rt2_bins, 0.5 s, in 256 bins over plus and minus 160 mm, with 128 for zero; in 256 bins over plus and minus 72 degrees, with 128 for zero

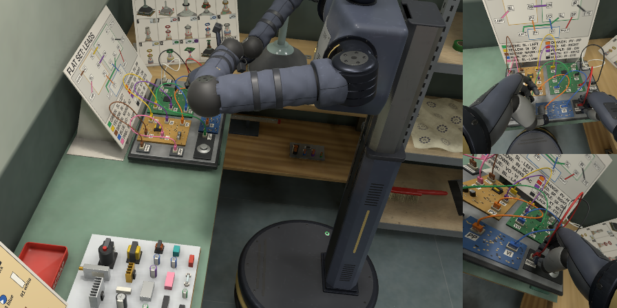R 419 -274 830, 7 5 -100, 100 -7 6, 0, tips 16 38 124, 17 56 125, 7 45 63, -10 43 56, -22 41 51. L 434 -123 956, -15 -52 -84, -93 -21 29, 14, tips 17 -26 106, 17 -67 108, 7 -43 74, -10 -40 66, -22 -39 60. Base. Camera 308 1279 1899, 1 -76 -65, -99 -8 7

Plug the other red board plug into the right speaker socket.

0 128 128 123 128 128 128 254 128 128 128 128 128 128 128 128 128 128 128 128 128 128 128 128 128 128 128 128 128 218 128 128 128 128 128 128 128 128 128 128 128 128 128 128 128 128 128 128
